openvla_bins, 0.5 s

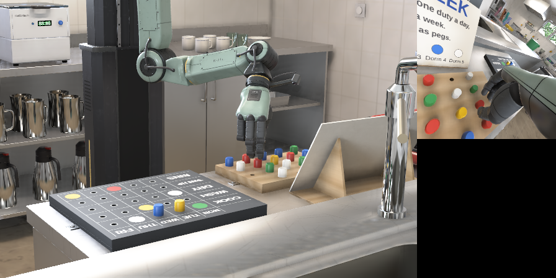R 130 28 1818, -1 97 24, -27 23 -94, 30, tips 20 31 149, 31 81 150, 8 81 150, -13 49 80. Camera 511, 1 -97 -24

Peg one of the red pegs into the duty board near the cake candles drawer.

128 146 133 128 128 128 45 129 132 128 128 124 128 128 123 128 128 128 128
